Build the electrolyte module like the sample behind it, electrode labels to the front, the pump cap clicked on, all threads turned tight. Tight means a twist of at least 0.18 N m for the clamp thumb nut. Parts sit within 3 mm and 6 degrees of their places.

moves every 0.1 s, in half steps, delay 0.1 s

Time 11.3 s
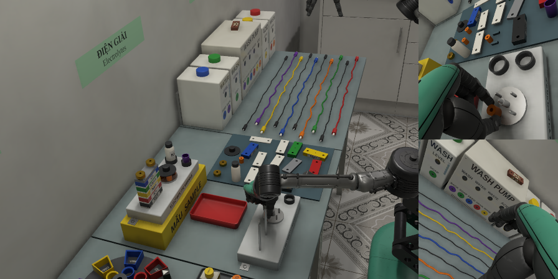C533 R599645673501600499407501536096t515488623i521606624m504606625r487607622l472604602e685648684 L521712483501600500515500401007t515469624i516438626m507455562r490457556l478458551e602671463

L494466537500486500500t500504500r500501504
L490478566499474502500m500501508r500502507l501502506
L488486590499464502500m500500505l500501503e513494485
L485490612500456500500r500500504l500500503e507494492
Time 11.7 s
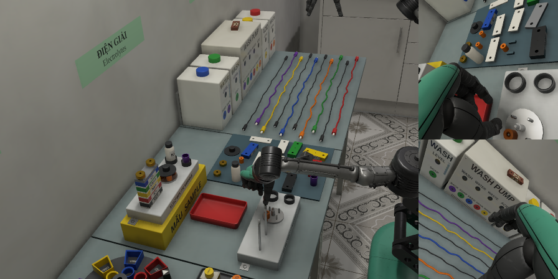C533 R599645673501600499407501536096t515488623i521606624m504606625r487607622l472604602e685648684 L519707492501600500528500404012t515473624i515433626m507457569r490459561l478460555e603670462

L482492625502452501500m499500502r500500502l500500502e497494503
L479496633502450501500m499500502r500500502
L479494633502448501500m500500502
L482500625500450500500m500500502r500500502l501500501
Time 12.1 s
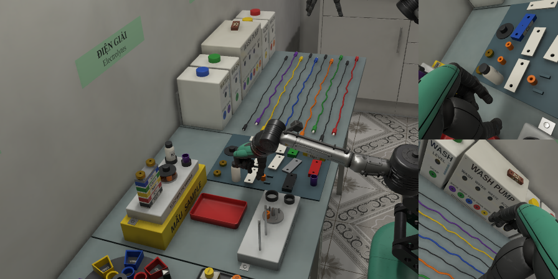C533 R599645673501600499407501536096t515488623i521606624m504606625r487607622l472604602e685648684 L515706518501600500559500419012t515473624i515433626m506457571r490459565l478460558e603669462

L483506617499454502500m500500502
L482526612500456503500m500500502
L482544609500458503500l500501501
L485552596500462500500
